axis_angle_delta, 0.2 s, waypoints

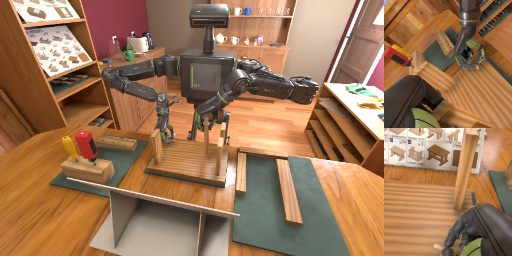R 362 -114 823, 11 50 -86, 97 -23 -1, 0, tips 18 37 106, 19 53 107, 6 43 68, -10 41 60, -21 40 55. L 430 68 983, 8 0 -100, -1 100 0, 11, tips 15 -33 124, 17 -60 126, 4 -59 126, -13 -57 120, -28 -54 109. Base. Camera 1055 164 1397, -81 -20 -56, -24 97 0

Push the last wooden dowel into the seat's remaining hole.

right position: 0.0 0.0 0.4; rotation: -0.97 0.20 0.16 0.1; thumb: 0.0 0.2 0.0; index: 0.1 -0.2 0.0; middle: 0.0 0.0 0.0; ring: 0.0 0.0 0.0; little: 0.0 0.0 0.0
left position: 0.0 0.0 0.0; rotation: -0.99 -0.15 0.02 0.1; gripper: 0.0; thumb: 0.3 -3.5 -1.7; index: 0.2 2.3 -1.0; middle: 0.0 0.8 -0.4; ring: 0.1 0.3 -0.2; little: 0.0 0.0 0.0
base: 0.0 0.0 0.0
